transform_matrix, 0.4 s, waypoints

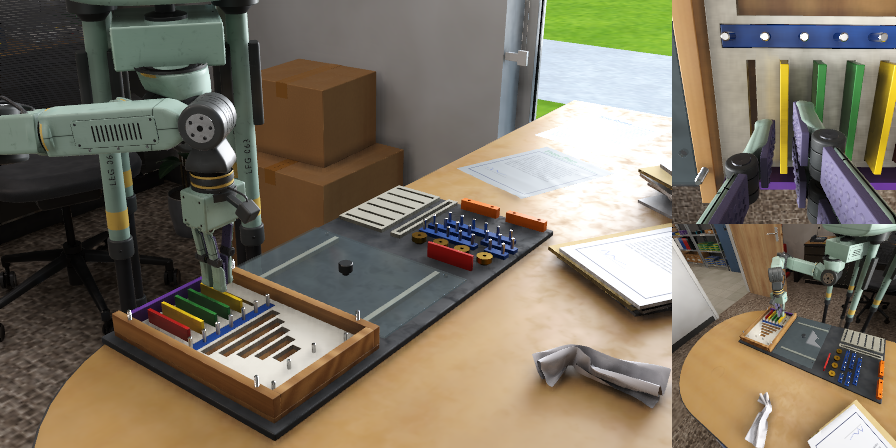R 610 42 78, 0 0 -100, 62 -78 0, 12. Base. Camera 1732 -3 668, -89 18 -42, 21 98 -1
matrix: 0.783 0.622 0.001 0.610 0.622 -0.783 -0.004 0.042 -0.002 0.003 -1.000 0.078; gripper: 0.012
base: 0.000 0.000 0.000

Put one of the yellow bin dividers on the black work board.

matrix: 0.784 0.621 0.001 0.611 0.621 -0.784 -0.003 0.042 -0.001 0.003 -1.000 0.051
